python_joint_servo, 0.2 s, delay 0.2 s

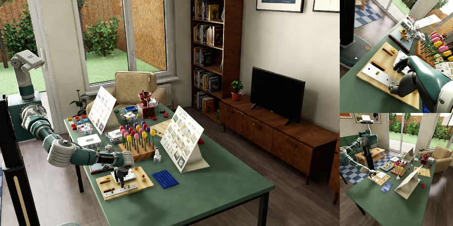R joints 61 78 -88 89 127 -63 -98, 410 -351 826, -1 2 -100, 0 100 2, 46, tips 15 16 124, 24 77 125, 6 77 125, -10 40 66, -21 39 60. Torso joints 703. Base. Camera 90 -1713 1787, 39 84 -38, 90 -43 -4
arm.servo_j([1.073, 1.364, -1.529, 1.547, 2.215, -1.106, -1.707])
arm.gripper.move(0.046)
arm.move_thumb(0.015, 0.016, 0.124)
arm.move_index(0.024, 0.077, 0.125)
arm.move_middle(0.006, 0.077, 0.125)
arm.move_ring(-0.010, 0.040, 0.066)
arm.move_little(-0.021, 0.039, 0.060)
torso.move(0.703)
base.move(0.000, 0.000, 0.000)

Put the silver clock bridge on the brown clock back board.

arm.servo_j([1.057, 1.353, -1.531, 1.533, 2.217, -1.099, -1.728])
arm.move_middle(0.006, 0.076, 0.125)
arm.move_ring(-0.010, 0.041, 0.065)
arm.move_little(-0.021, 0.039, 0.059)
